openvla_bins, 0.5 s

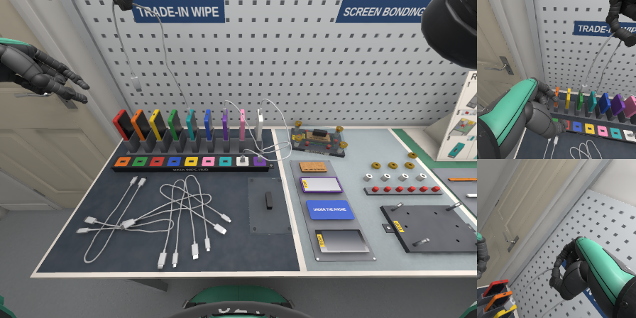R -230 -297 327, -43 27 86, -61 -79 -5, 0, tips 18 38 107, 19 51 108, 6 45 63, -10 43 56, -22 42 51. L -315 -137 346, 52 35 78, 45 67 -59, 26, tips 15 -19 124, 15 -75 125, 7 -44 74, -10 -41 66, -21 -39 60. Base. Head 0 43. Camera 488, 0 -67 -74

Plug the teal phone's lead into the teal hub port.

128 128 128 128 128 128 0 128 128 128 128 128 128 128 128 128 128 128 128 128 128 128 140 114 142 126 130 132 70 128 128 128 128 128 128 128 128 128 128 128 128 128 128 128 128 128 128 128 128
